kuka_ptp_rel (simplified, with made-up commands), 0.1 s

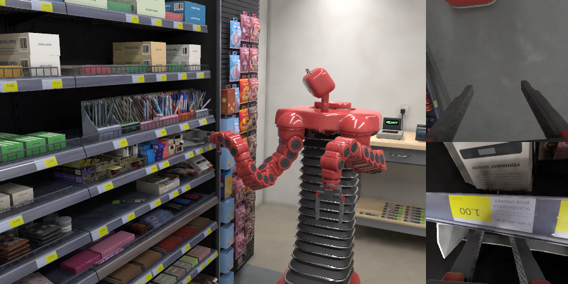R joints 48 19 -24 29 -105 -26 5, 284 -658 189, -36 -91 -23, 93 -37 0, 41. L joints 47 38 -29 4 22 -39 19, 655 169 9, 0 0 -100, 0 100 0, 80. Torso joints 475. Camera 2225 481 633, -86 -47 -20, -48 88 0

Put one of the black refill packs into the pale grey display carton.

R: PTP_REL {A1 0.02, A2 -0.01, A3 0.00, A4 0.01, A5 0.02, A6 0.00, A7 -0.09}
R: GRIP(62.9)
